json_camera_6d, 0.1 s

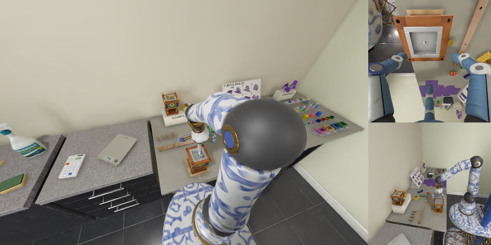R 103 122 670, 25 63 73, 22 -77 60, 97, tips 0 -58 146, 49 28 147, -47 27 147. Base. Camera 760, 0 -71 -70
{"arm": {"position": [0.103, 0.122, 0.670], "rotation": [-0.944, -0.014, 0.329, 0.219, -0.773, 0.596], "gripper": 0.097, "thumb": [0.000, -0.058, 0.146], "index": [0.049, 0.028, 0.147], "middle": [-0.047, 0.027, 0.147]}, "base": [0.000, 0.000, 0.000]}

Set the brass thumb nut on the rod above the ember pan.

{"arm": {"position": [0.103, 0.116, 0.673], "rotation": [-0.942, -0.038, 0.333, 0.241, -0.767, 0.595], "gripper": 0.082, "thumb": [0.000, -0.048, 0.146], "index": [0.041, 0.024, 0.146], "middle": [-0.038, 0.022, 0.147]}, "base": [0.000, 0.000, 0.000]}
